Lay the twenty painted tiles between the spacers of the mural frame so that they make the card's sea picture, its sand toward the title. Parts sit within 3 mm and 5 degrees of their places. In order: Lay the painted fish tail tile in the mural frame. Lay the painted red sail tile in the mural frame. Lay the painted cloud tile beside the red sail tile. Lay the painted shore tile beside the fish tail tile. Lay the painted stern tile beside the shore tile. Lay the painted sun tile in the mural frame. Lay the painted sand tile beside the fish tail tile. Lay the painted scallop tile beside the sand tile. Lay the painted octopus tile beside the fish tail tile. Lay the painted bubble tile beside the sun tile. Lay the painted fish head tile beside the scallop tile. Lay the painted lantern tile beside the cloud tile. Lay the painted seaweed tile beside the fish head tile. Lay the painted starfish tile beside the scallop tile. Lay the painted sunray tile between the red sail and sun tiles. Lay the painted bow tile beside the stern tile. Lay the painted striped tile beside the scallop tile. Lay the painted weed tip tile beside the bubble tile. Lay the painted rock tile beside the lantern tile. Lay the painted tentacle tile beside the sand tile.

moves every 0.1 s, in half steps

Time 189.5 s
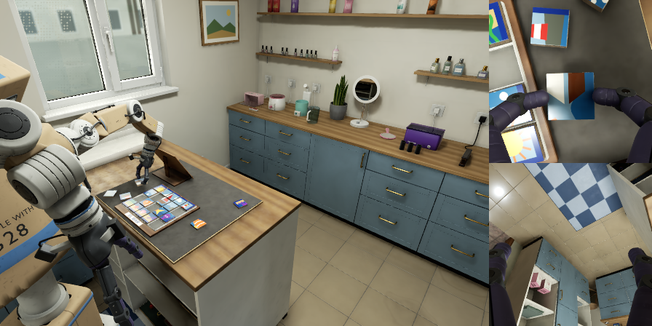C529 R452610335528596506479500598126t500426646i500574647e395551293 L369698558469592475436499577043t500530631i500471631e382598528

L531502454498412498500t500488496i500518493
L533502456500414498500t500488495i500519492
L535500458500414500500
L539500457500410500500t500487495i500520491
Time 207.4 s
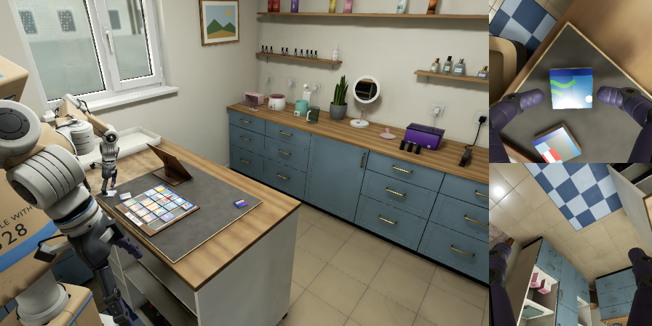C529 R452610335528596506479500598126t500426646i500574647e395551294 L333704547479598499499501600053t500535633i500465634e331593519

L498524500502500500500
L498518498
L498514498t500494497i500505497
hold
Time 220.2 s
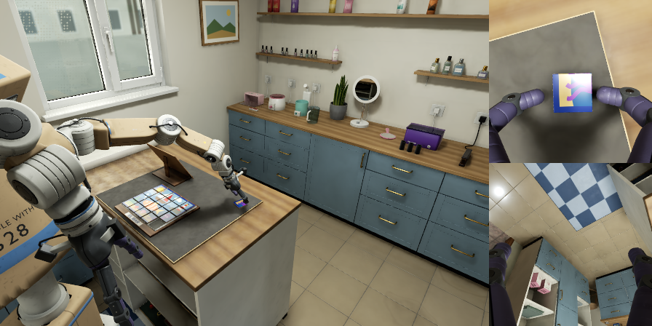C529 R452610335528596506479500598126t500426646i500574647e395550293 L495701529533591524557501418053t500535633i500466633e426607501

L496500498
hold
L498502498
L496514496
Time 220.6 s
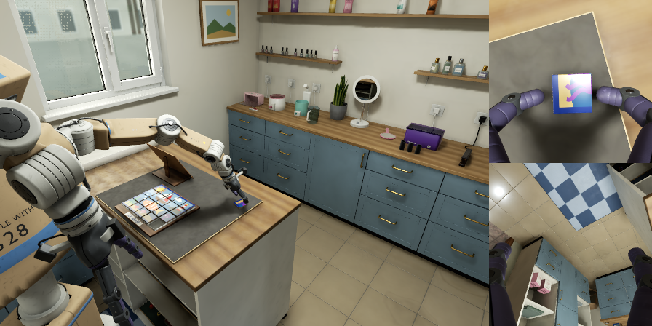C529 R452610335528596506479500598126t500426646i500574647e395550293 L495701529533591524557500418053t500535633i500466633e425607501

L496526494498500500500
L496530496
L496524498
L498516498
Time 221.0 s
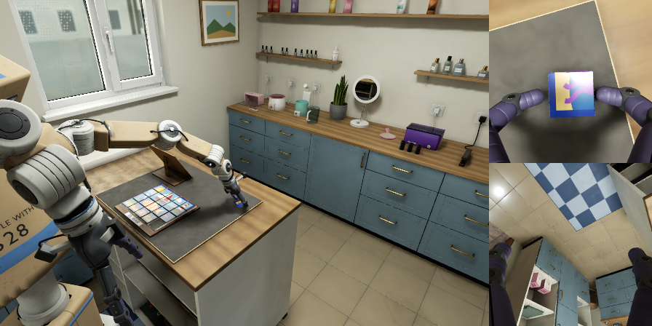C529 R452610335528596506479500598126t500426646i500574647e395550293 L494707528533592523557500418053t500535633i500466633e426611499

L498510498t500494497i500505497
hold
L496502498i500505498
Lt500500501i500504499
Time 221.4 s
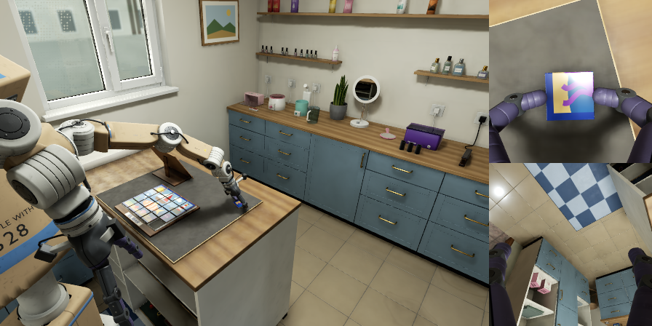C529 R452610335528596506479500598126t500426646i500574647e395550293 L494708528533591523557500418045t500531631i500469631e427613498

Lt500500501i500505499
L498498498t500498499i500505498
L498494498t500497497i500505498
L498484498
L494478498t500495499i500506499
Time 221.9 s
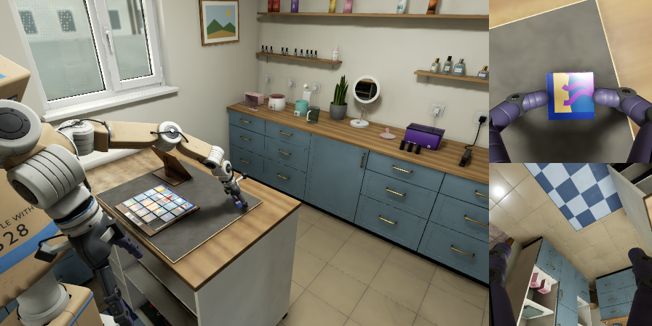C529 R452610335528596506479500598126t500426646i500574647e395550293 L495707528533591523557500418043t500530630i500471630e426611499

L480472495500492500500t500495499i500507498
L461470490500480500500i500508498
L429474480500460500500t500494498i500510497e465468546
L402478470500446500500i500511497e459476547
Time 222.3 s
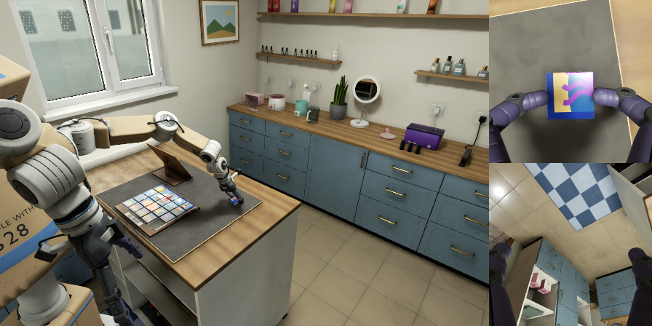C529 R452610335528596506479500598126t500426646i500574647e395550293 L486701526529591528570499428043t500530630i500470631e421604507

L390480467500440500500t500493497i500512496e470478532
L387486463500436502500e483486517
L387494459500434502500t500492497i500513495
L387500459500434502500
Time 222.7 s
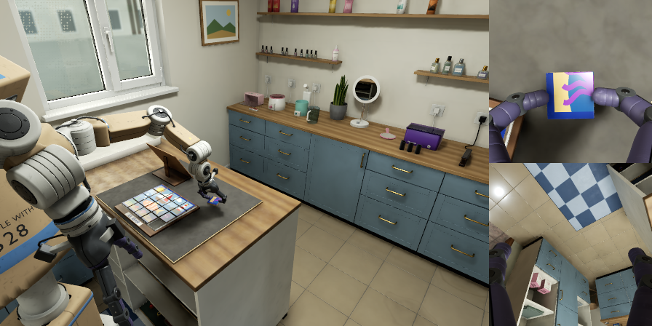C529 R452610335528596506479500598126t500426646i500574647e395551293 L462698519515591538594499466043t500530630i500471631e415602513

L391502455500436502500t500491496i500515494
L391502451500436502500e515498487
L393504449500436504500t500489496i500517493e523488483
L394504446500436504500e525480482
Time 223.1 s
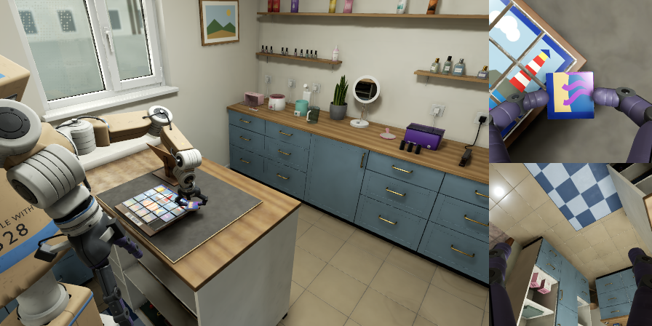C529 R452610335528596506479500598126t500426646i500574647e395550293 L439698509497592540599498512043t500530630i500471631e416601512

L392502445500434504500t500488495i500518492e521488483
L394502441500434504500e517488487
L394508437498434504500t500487495i500520492e513500487
L402512438498436502500i500521491
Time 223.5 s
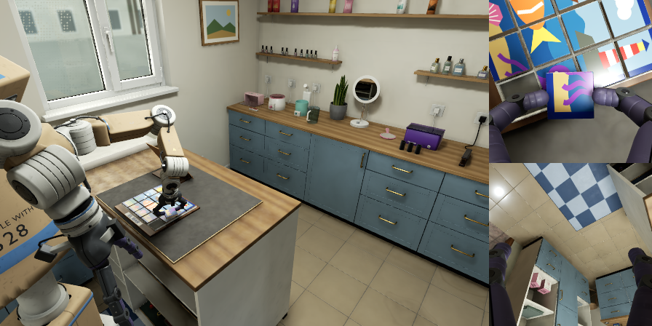C529 R452611335528596506479500598126t500426646i500574647e395551293 L417698496479592534583499556043t500530631i500471631e420600509

L425516451500450502500
L452518469500470504500t500486494i500522490
L477512483498486504500
L492506495t500485493i500524489
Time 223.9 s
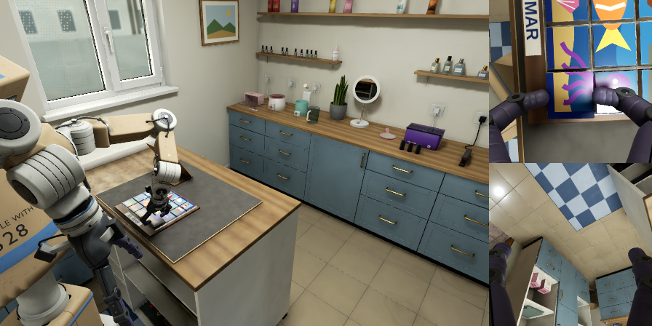C529 R452610335528596506479500598126t500426646i500574647e395550293 L406701489470591527567500575042t500530631i500471631e420604508

L496502498500498500500t500487494i500520491
Lt500490496i500515494
hold
L500502498
